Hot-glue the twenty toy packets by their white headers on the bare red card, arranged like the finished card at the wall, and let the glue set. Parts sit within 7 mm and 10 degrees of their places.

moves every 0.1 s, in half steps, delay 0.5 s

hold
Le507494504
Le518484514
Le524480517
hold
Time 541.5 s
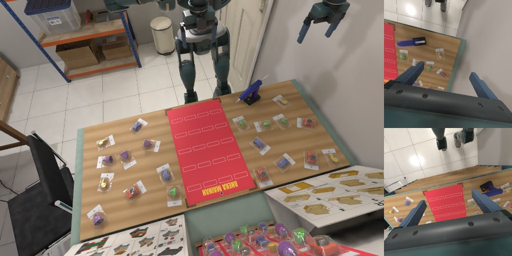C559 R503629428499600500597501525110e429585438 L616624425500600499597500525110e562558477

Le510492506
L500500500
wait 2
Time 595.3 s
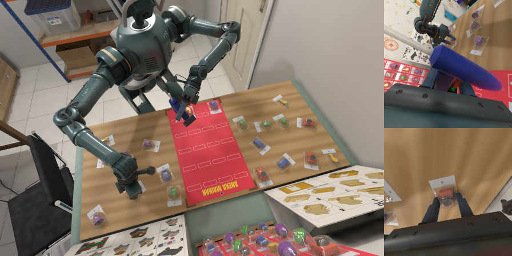C559 R431703296480597485560500420040e381647349 L478667362459537417488588546044e542645470

R510488559500532500500 L584500491500498500500
R516496585500546502500 L576502493
R522498604502556501500 L558500495
R527500615502562501500 L538500497
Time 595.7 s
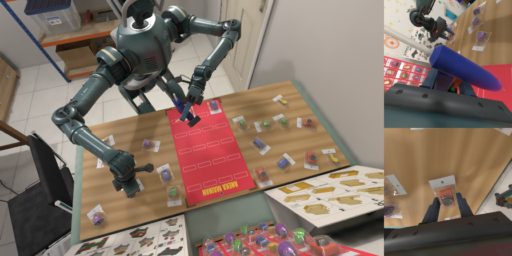C559 R431694296480597486559500419040e381645349 L484667362459537417488588546044e544644473

R532500620502564500500 L520498497
R534500619502564500500e508494498
R538502619502564501500e514490497 L500500500
R542500620502564501500e521490495
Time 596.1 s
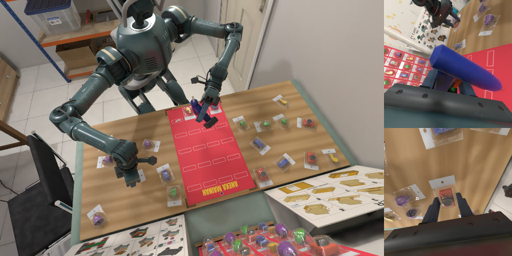C559 R433691308478597490540499408040e379644350 L501666360459537417488588546044e546651477

R546500619502564501500e532486495
R550500618502564500500
R554500617502564500500
R555500614502564500500
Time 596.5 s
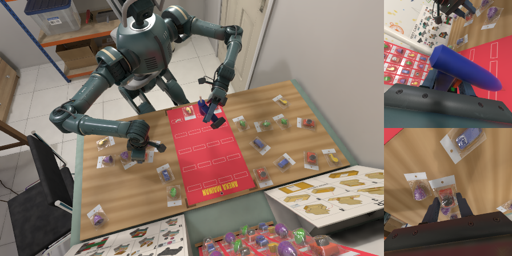C559 R439690333476597501494499400040e380644350 L507666359459537417488588546044e547654477

R559500612502564500500
R560500607502564500500
R558500599502560500500e560476502
R553500586502552500500e557474505
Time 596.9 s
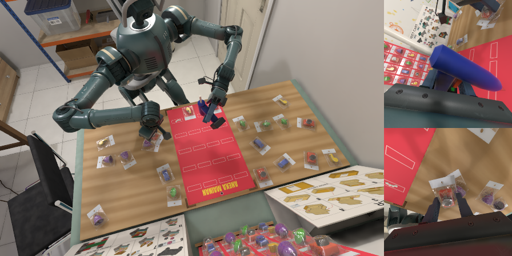C559 R449691358479597511449499414040e385641349 L507667359459537417488588546044e547654477

R539500563502538500500
R525500537502524500500
R512500518502512500500
hold
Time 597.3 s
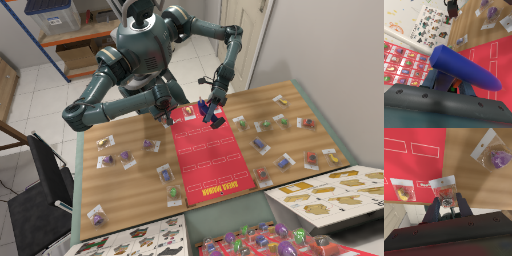C559 R461691382487597519416499446040e397638348 L507667359459537417488588546044e547654477

hold
hold
hold
R503502493
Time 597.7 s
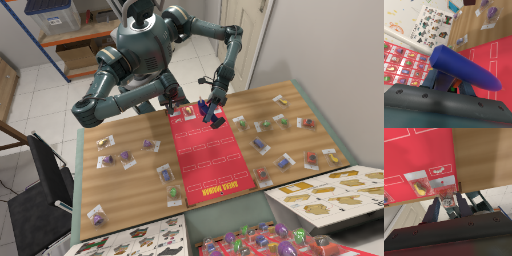C559 R470691396493597523404499473040e406634349 L507667359459537417488588546044e547654477

R503504487
R501514485500500498500
R501526487
R501536494 L500498500
R501542498
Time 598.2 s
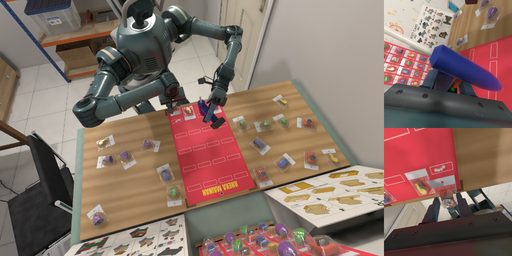C559 R470691396493597523403499475040e407634349 L507667359459537417488588546044e547654477

R500540500
R500532500
R500518500
hold
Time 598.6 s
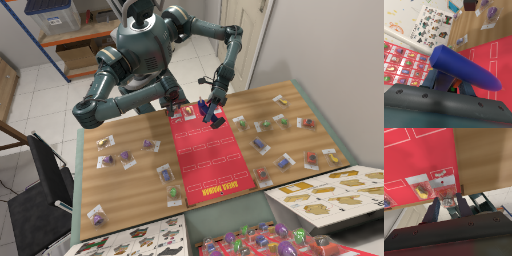C559 R470694394494597523403500475040e406636348 L507667359459537417488588546044e547654477

R500504500
R500504500500500500515
hold
hold
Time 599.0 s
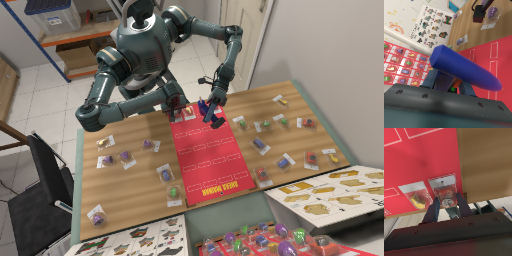C559 R471702393494597523403500475040e406640348 L507666359459537417488588546044e547654477

hold
hold
hold
R498492500
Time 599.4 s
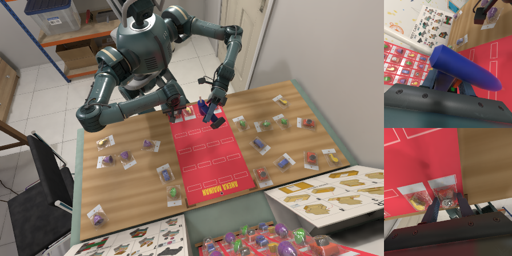C559 R471703393494597523403500475047e407640348 L507666359459537417488588546044e547654477

R498478500
R500456500
R498442499500498500500
R492452492500488500500
R485472481500474500497
